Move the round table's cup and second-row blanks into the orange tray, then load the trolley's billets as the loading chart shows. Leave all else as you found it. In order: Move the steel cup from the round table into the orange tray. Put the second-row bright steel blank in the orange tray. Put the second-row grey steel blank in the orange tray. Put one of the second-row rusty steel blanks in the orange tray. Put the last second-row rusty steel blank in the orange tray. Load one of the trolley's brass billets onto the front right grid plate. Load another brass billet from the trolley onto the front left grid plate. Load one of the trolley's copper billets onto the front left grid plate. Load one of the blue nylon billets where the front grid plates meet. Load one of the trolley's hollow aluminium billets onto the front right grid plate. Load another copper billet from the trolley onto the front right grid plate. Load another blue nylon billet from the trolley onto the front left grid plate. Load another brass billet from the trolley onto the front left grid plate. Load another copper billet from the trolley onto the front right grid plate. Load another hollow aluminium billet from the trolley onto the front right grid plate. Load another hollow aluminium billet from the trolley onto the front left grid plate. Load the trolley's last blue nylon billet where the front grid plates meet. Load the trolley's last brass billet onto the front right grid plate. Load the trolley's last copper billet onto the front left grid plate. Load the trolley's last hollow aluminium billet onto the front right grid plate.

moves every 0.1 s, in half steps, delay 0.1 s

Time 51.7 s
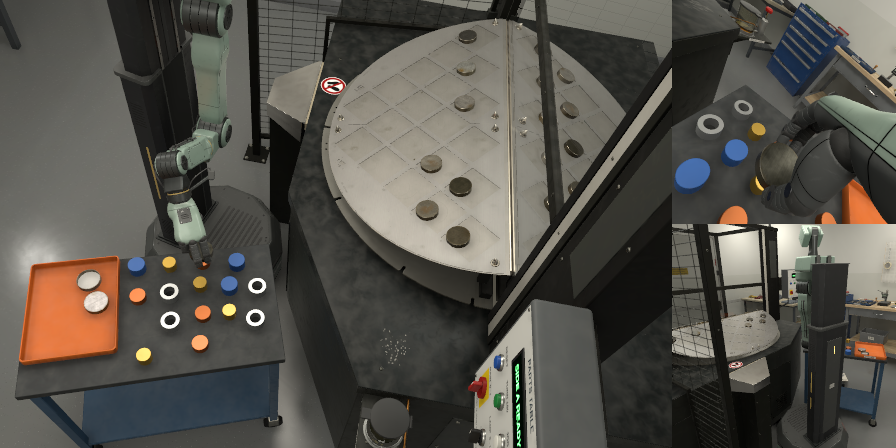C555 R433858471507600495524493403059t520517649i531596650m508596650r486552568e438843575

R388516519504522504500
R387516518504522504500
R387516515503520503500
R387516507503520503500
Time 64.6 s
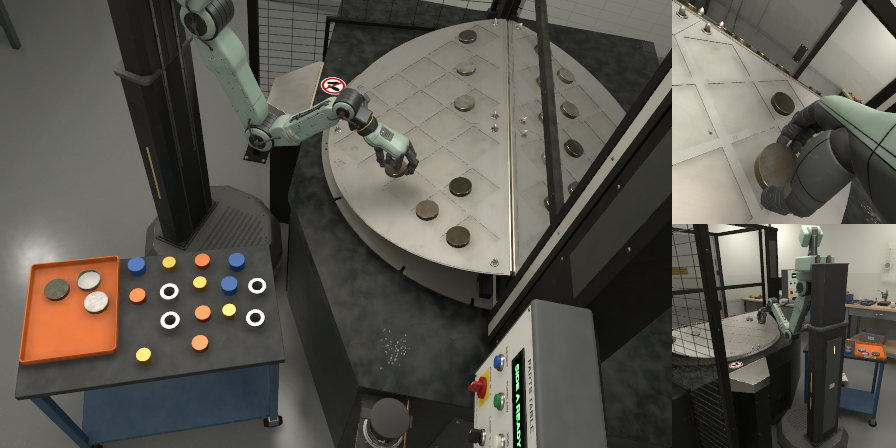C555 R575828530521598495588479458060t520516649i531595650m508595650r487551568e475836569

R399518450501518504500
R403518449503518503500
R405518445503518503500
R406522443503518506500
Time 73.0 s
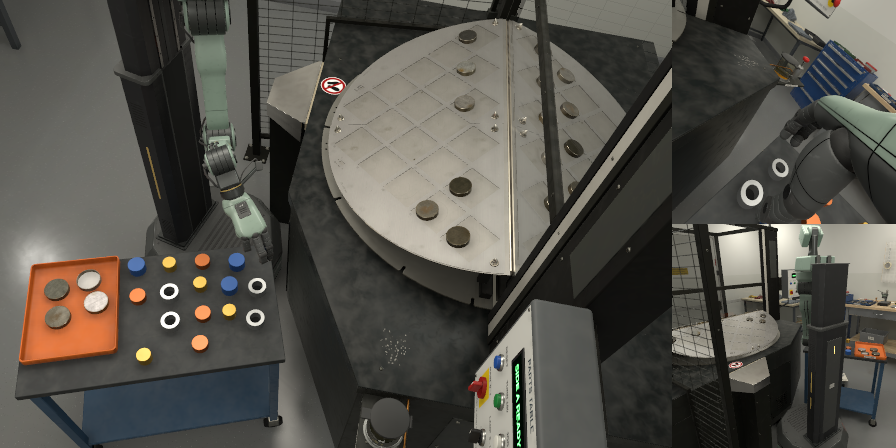C555 R486842471511599494549490414091t520501649i530611650m508611650r487548580e446841564

R620476532497480494500
R620476532497480494500
R621476533499480496500
R623476532499480496500
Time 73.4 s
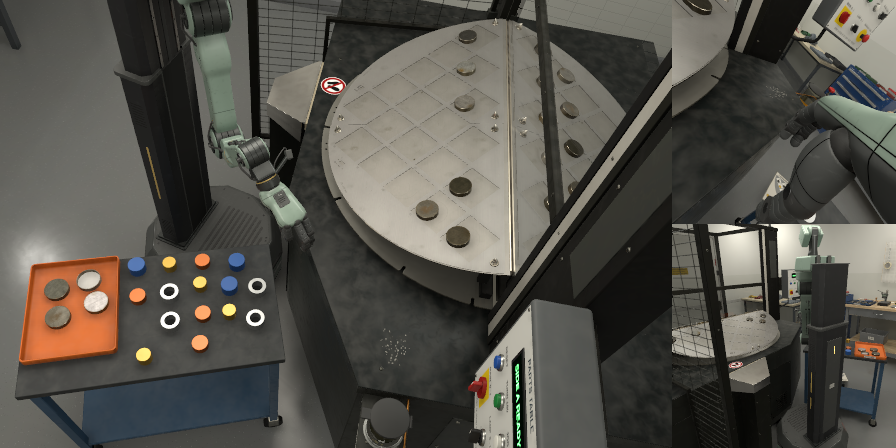C555 R513837478514599494561487422091t520501649i530611650m508611650r487548580e453840561

R621478530497480494500
R621476530496478496500
R620476532497478497500
R620476532499480496500
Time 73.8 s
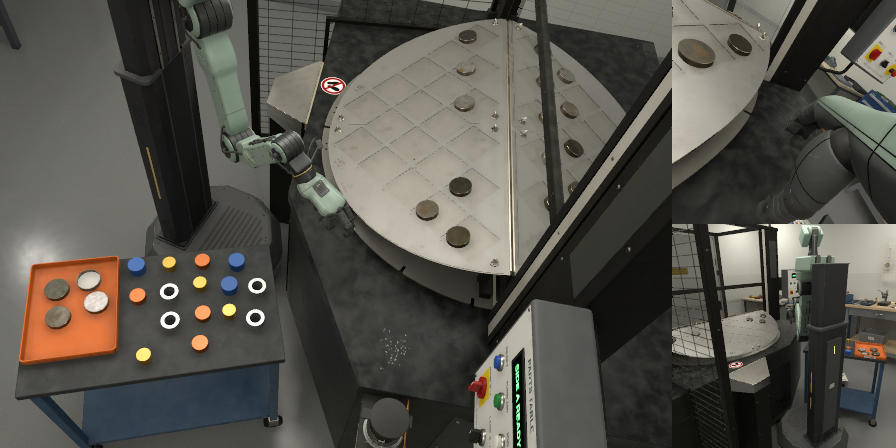C555 R539832485516599494572484433091t520501649i530611650m508611650r487548580e464836556

R623476532497480494500
R623476532496480496500
R621476533496480496500
R620476532497480494500
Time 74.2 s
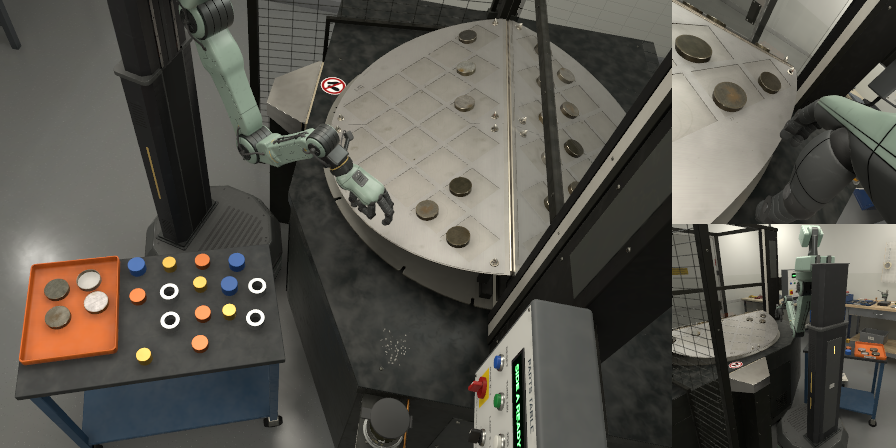C555 R565827492519598495581481444091t520501649i530611650m508611650r487548580e478831552

R620476532497480494500
R620476532497480497500
R613478530497482497500
R589482523497486494500
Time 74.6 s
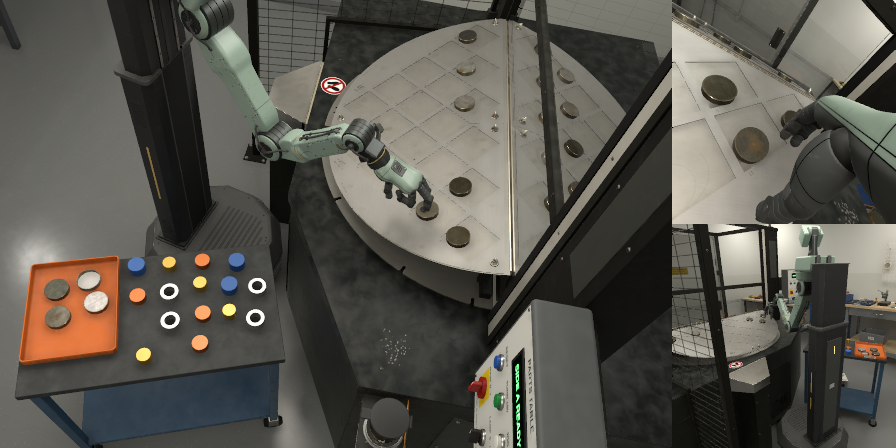C555 R593821499521598496588479458091t520501649i530611650m508611650r487548580e493822549

R561486517499490496500
R530492508499494496500
R508498503
hold
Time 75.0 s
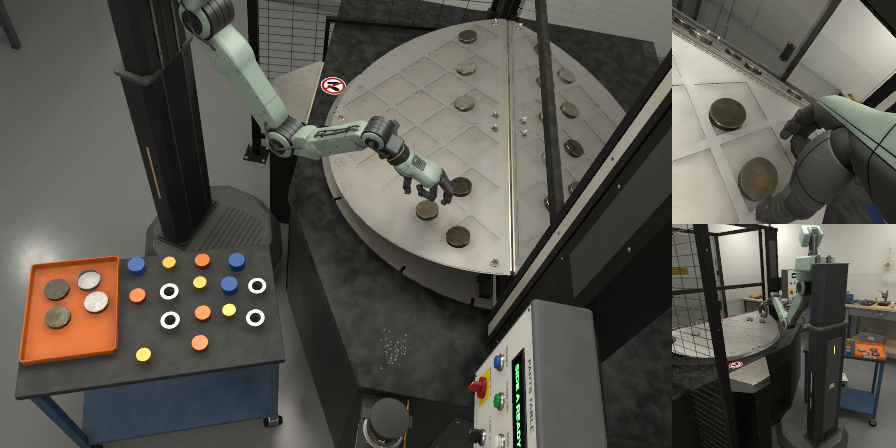C555 R599820501523597496590477462091t520501649i530611650m508611650r487548580e497819549

hold
R504518499t500502500m500498500
R507536499500502500500t500505500i500497500m500495500
R508546500
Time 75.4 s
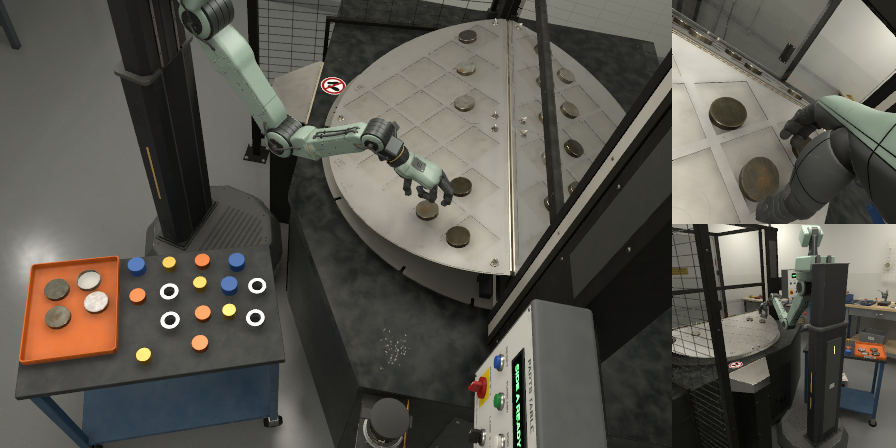C555 R600823501523597496589477461088t520503649i530611650m508609650r487548580e496820550

R510546499t500505500i500497500m500495500
R510542499t500504500i500497500m500495500
R509536497t500504500i500497500m500495500
R507528499t500504500i500496500m500495500
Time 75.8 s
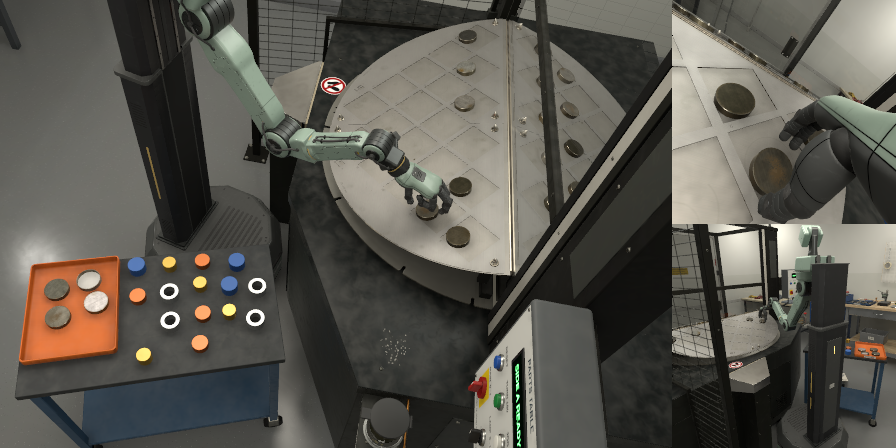C555 R602833500523597496589477461077t520509649i530606650m508603650r487548580e495822551

R503518500t500504500i500497500m500495500
R500508500t500504500i500496500m500495500
R500502500t500504500i500496500m500494500
Rt500504500i500496500m500500499
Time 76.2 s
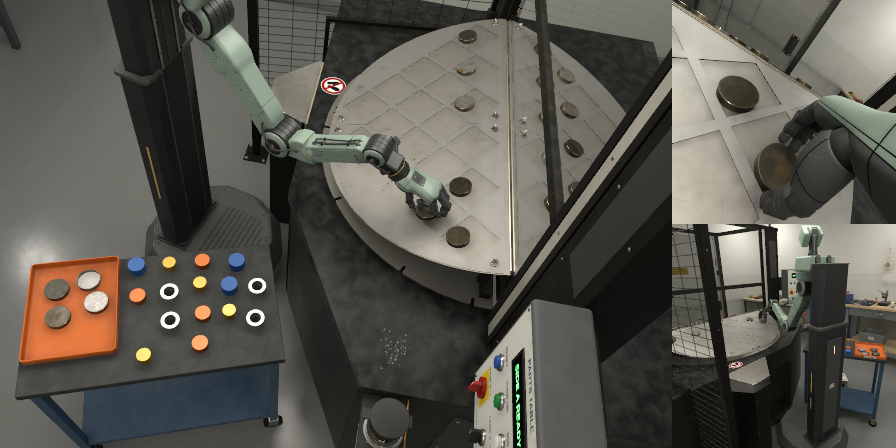C555 R603835500523597496589477461068t520513649i530602650m508597650r487548580e494822551

Rt500499500i500496500
Ri500496500
Ri500496500
Ri500495500
Ri500495500
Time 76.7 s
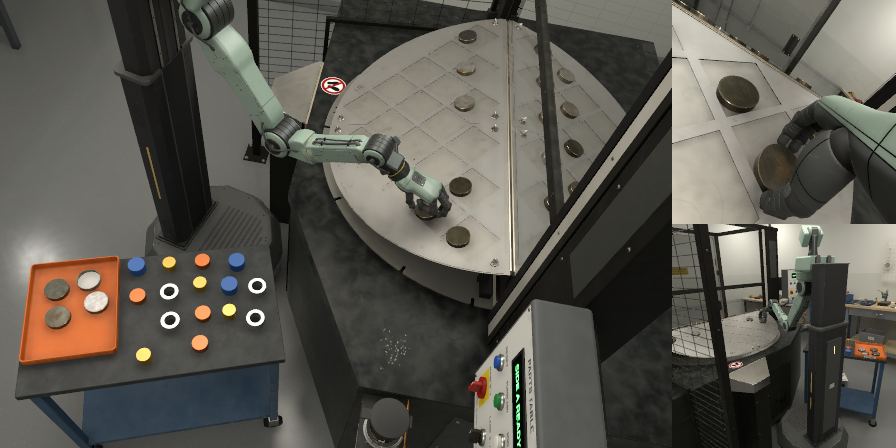C555 R603835500523597496589477461066t520512649i530596650m508598649r487548580e494822552

R507496499t500502500i500500499
R514494497t500506500i500499500m500498500r500501498
R518494496t500508500i500499500m500497500r500500496
R518498496t500508500
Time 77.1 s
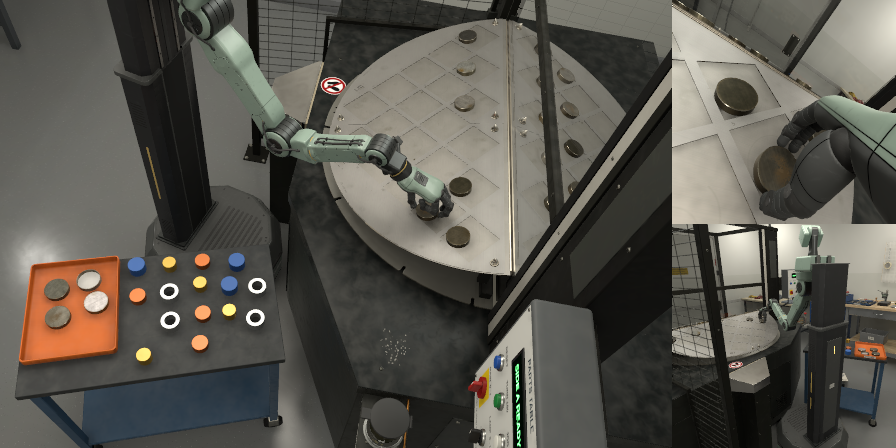C555 R605834500523597496589477461064t520513649i530595650m508597649r487549578e496820551

R514508497t500508500i500497500m500497500r500500496
R508518500r500500497
R504516501r500500497
R503516500501500501500r500501497
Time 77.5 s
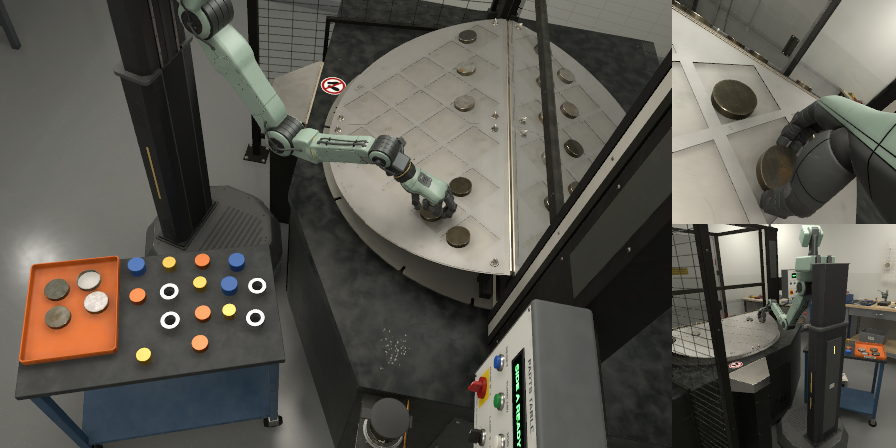C555 R607835499524597496589476461062t519513649i530594650m508596650r487548574e497820551

Rr500501497
Rr500501497
R503514500t501511499i500497500m500497500r500501498
R503508500t502523497i499491499m500491498r500501500
R501502501t503537492i499484497m500485496r500501500
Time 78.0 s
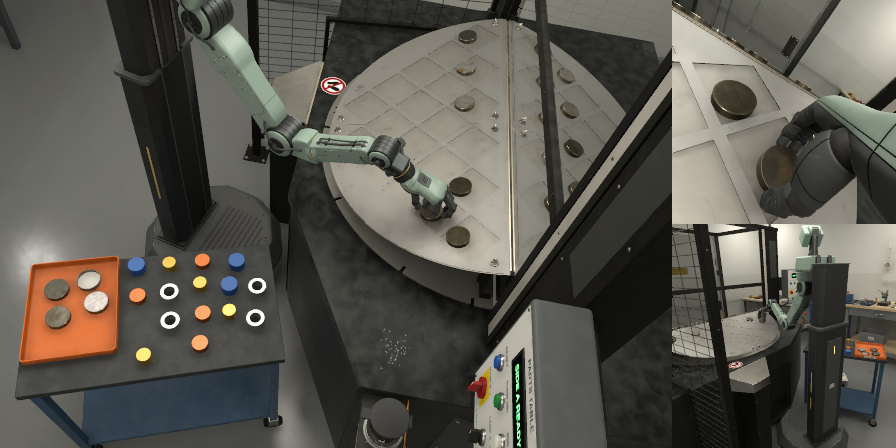C555 R607835499524597496589476461061t520514649i530594650m508596650r487550570e497820550

Rt503540491i499482496m500483495r500501499
R500502500t503541490i499480496m500481495r500501498
Rr500501498
Rm499480495
Rr500500499
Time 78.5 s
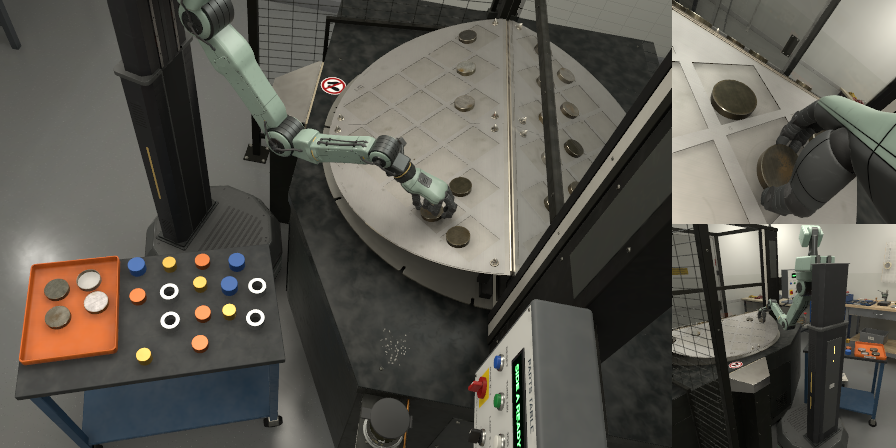C555 R607835499524597496589477461059t520516649i531593650m508595649r486552568e497820550

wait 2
R496480501
R487460501501502501500
R463442494500508500500
R432440485501514501500
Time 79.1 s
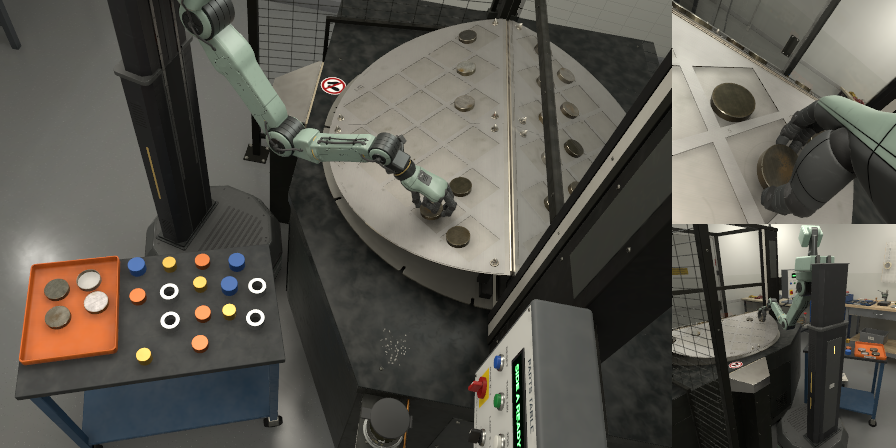C555 R605830499523597496589478459059t520516649i532593650m508595649r487551568e496820550

R410466476503520500500
R400494469504524501500
R396510467504526501500
R396510467503526503500
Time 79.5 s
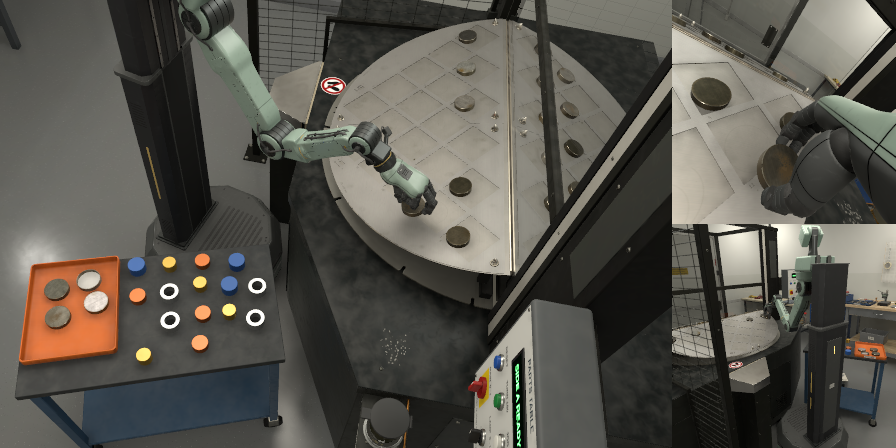C555 R585825494522597495581479445059t520516649i532593650m507595649r487551568e486827551

R394512466504526504500
R394512466504526501500
R396516467504526501500
R396518467504526504500
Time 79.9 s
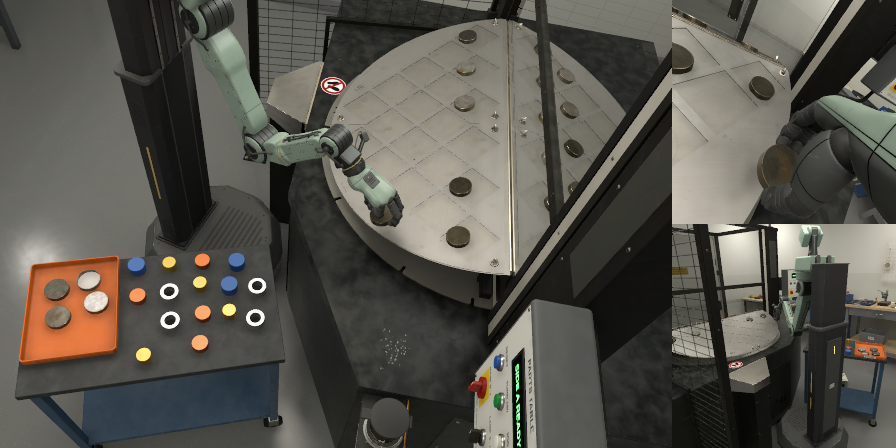C555 R562829487521598494569481430059t520516649i532593650m507595649r487551568e474833554

R396520467504526504500
R396522467503526503500
R399524467503526503500
R399526467503526503500
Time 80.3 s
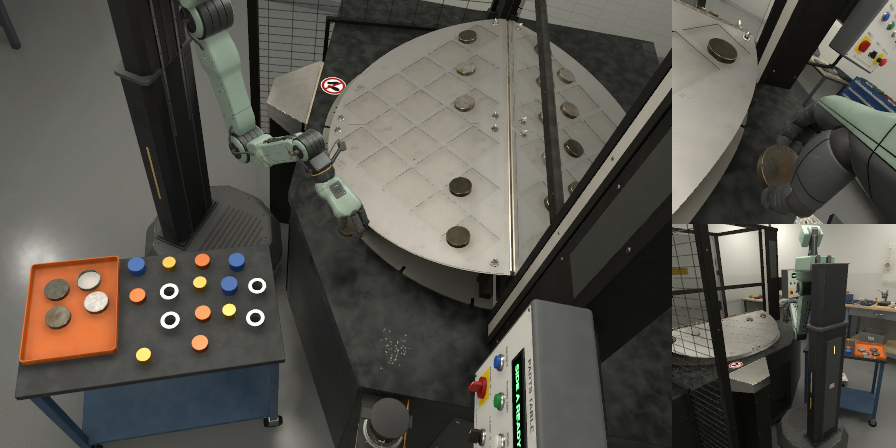C555 R539834479518598493554484417059t520516649i532593650m507595649r487551568e464837558

R399528467503526503500
R397528469503526503500
R397526469503526503500
R399524467503526503500
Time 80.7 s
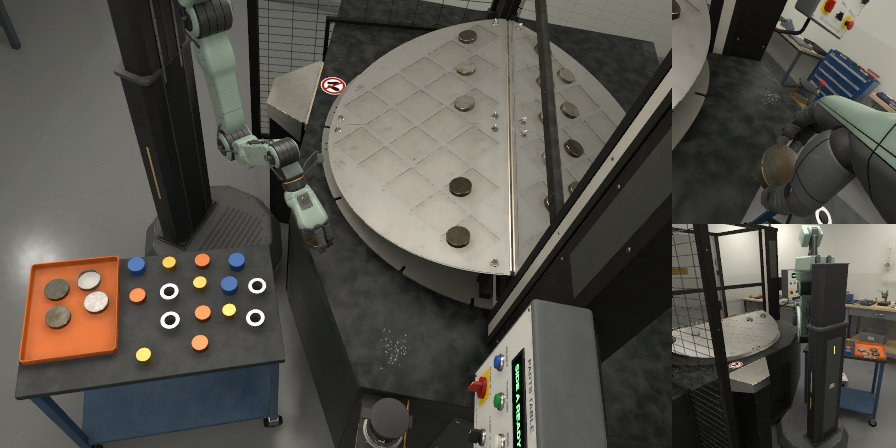C555 R516841472515599493537487408059t520516649i532593650m507595649r487551568e455840562

R399522467503526503500
R397522469503526503500i497480497m500480495
R397520469503528503500
R397520469503528503500
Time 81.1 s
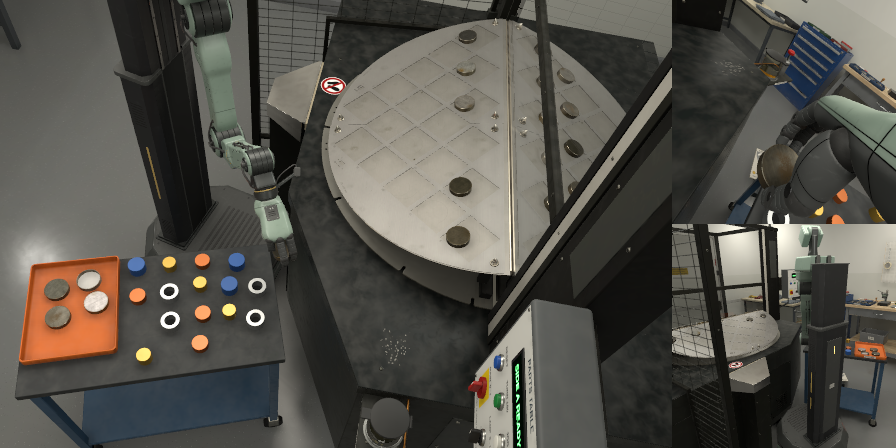C555 R494846465513599492518490402059t520516649i531593650m507596650r487551568e449841565

R397520466503526503500
R399520467503526503500
R399518467503526503500
R399518467503526503500
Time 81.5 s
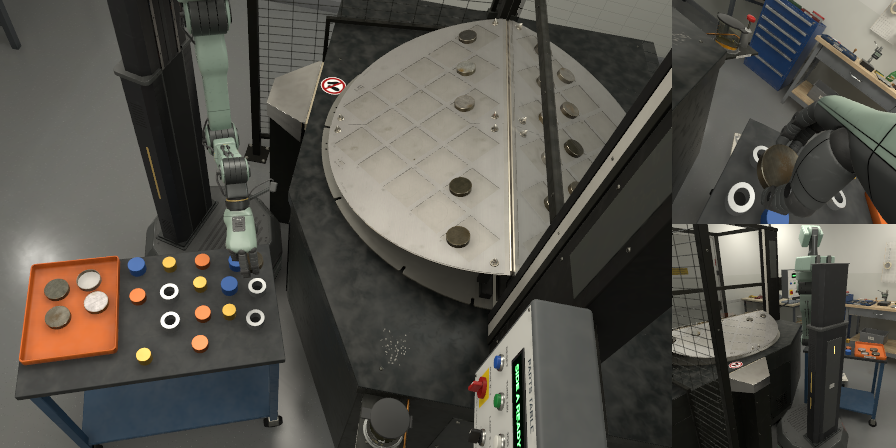C555 R471852458511599493498493400059t520516649i531593650m507596650r487551568e445841564

R396518467503526503500
R396518467503526503500
R399518467503526503500
R399518467504528504500
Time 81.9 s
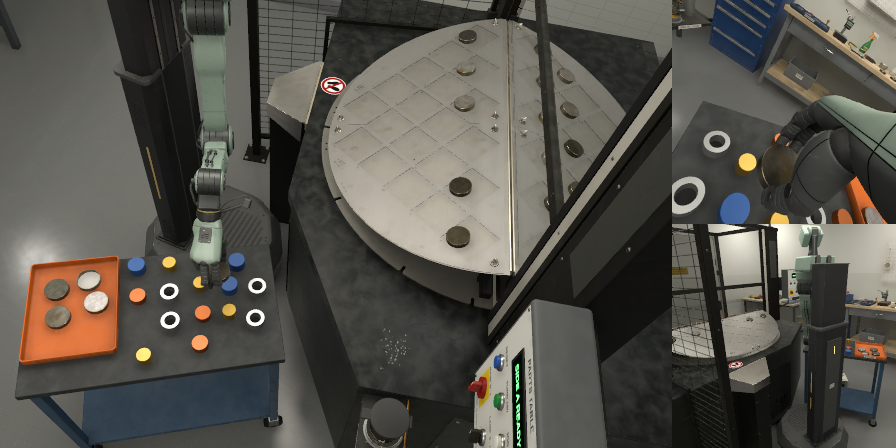C555 R448856451509599494478496402059t520516649i531593650m507596650r487551568e442840560

R397516466504528504500
R399516467503526503500
R396518467501526504500
R396518467501526504500
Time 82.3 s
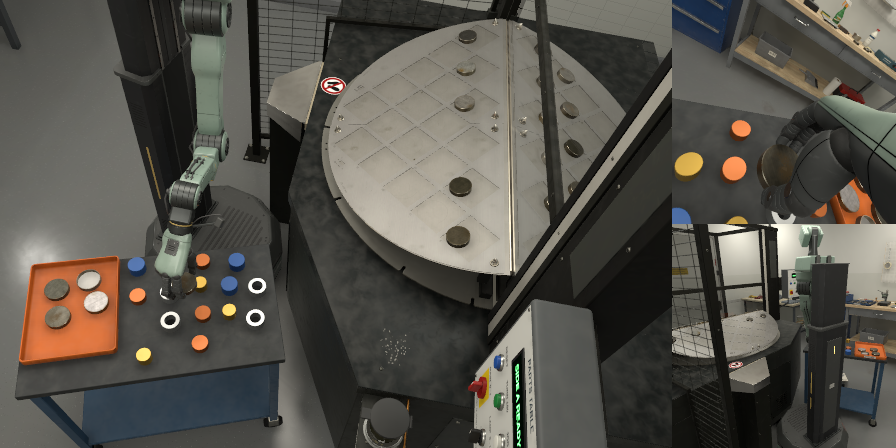C555 R425861444507600496459499409059t520516649i531593650m507596650r487551568e437838553

R399516467503526503500
R399516467503526503500
R397518466503526503500
R397518466503526503500
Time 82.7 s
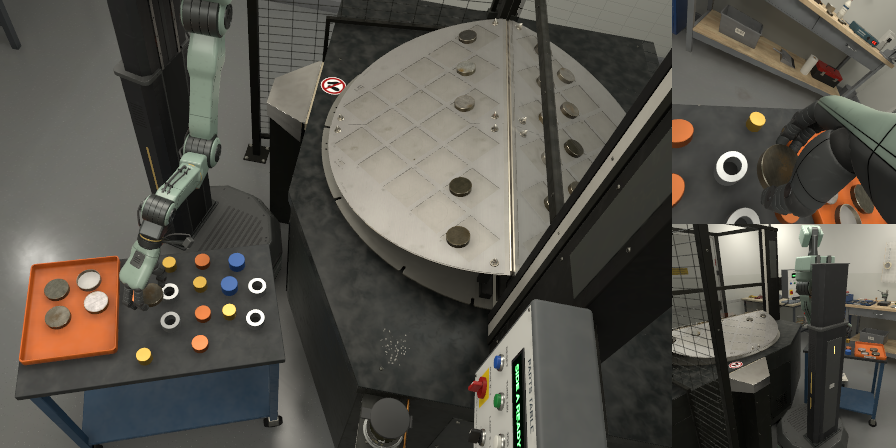C555 R402866437505600498442502419059t520516649i531593650m507596650r487551568e431834544

R397516466501526504500
R399516467501526504500
R399516467503526503500
R400518466503526503500t502539491i497479496m501479495
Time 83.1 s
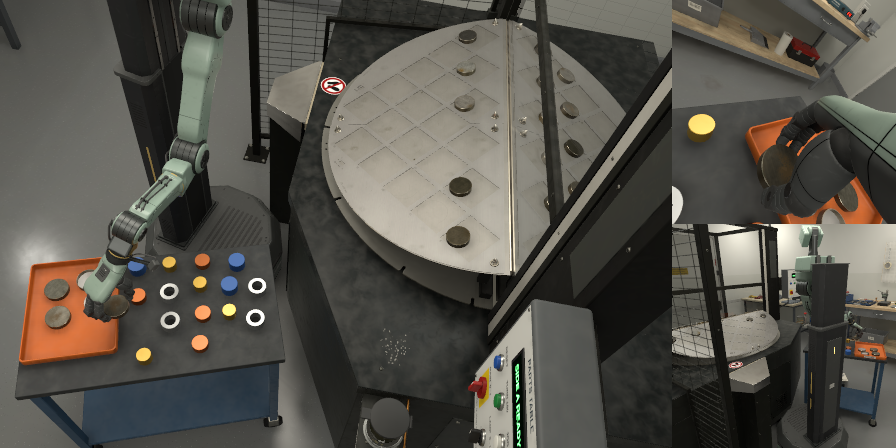C555 R379871429504600500427503432059t520516649i531593650m507596650r487551568e423827532

R416530470501522504500
R434542478501518504500
R459550487500512503500
R485550493
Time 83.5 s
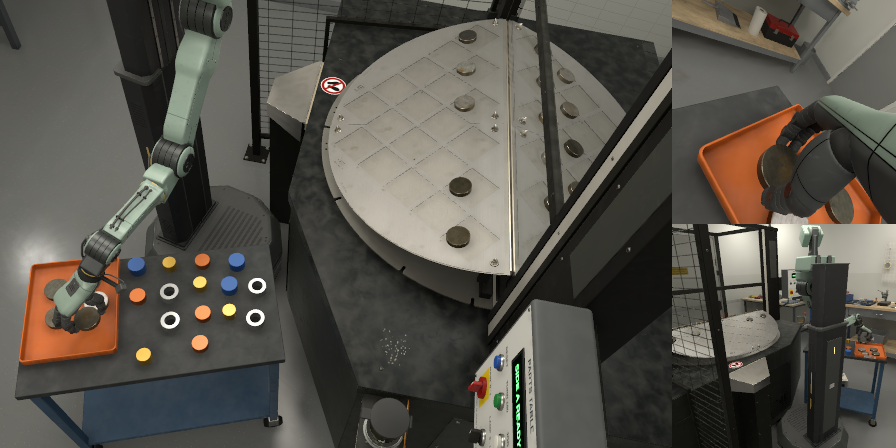C555 R362880424503600502417504444059t520516649i531593650m508596650r487551568e415818522

R500542497
R503530500
R503514500
hold
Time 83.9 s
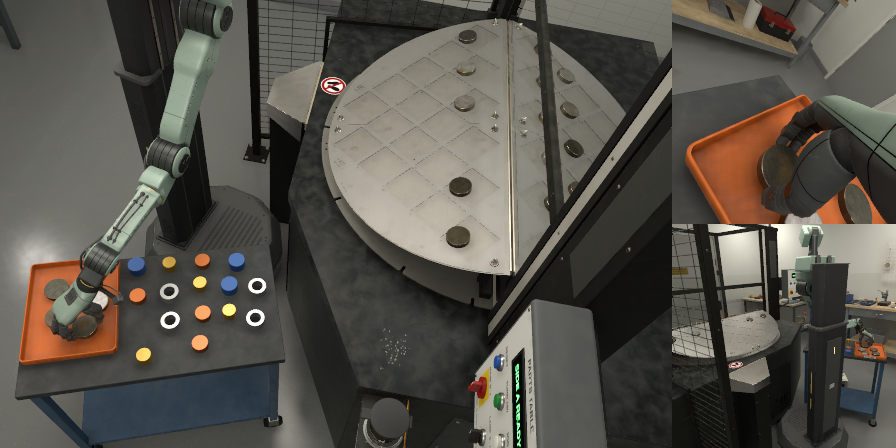C555 R361890424503600502417503445059t520516649i531593650m508596650r487551568e415817522

R501496499
hold
R500498500t502536492i497481496m500481494
R500500500t501516498i499491499m500491498
R500500500t500499500i500501500m500500501
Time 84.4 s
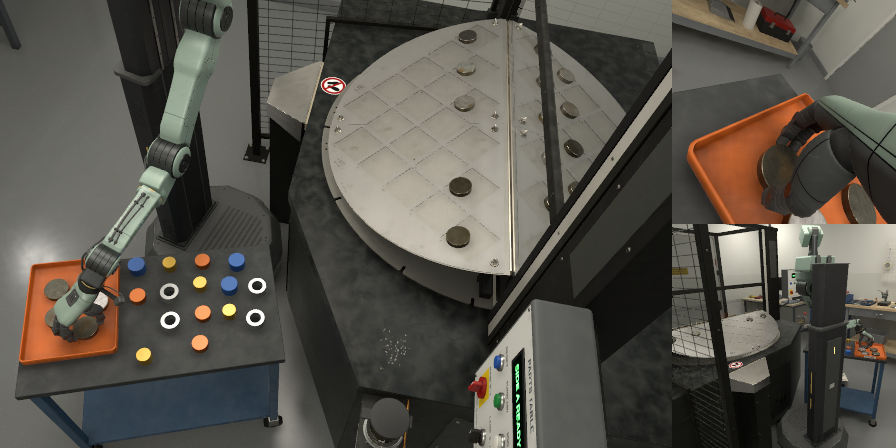C555 R361890424502600502417503445059t520516649i531593650m508596650r487551568e415817521

Rm500501500
Ri500501500m500501500
Rt500501500i500501500m500501500
Rt500499500i500502500m500502500
R500486500t500495500i500506500m500506500r500499502
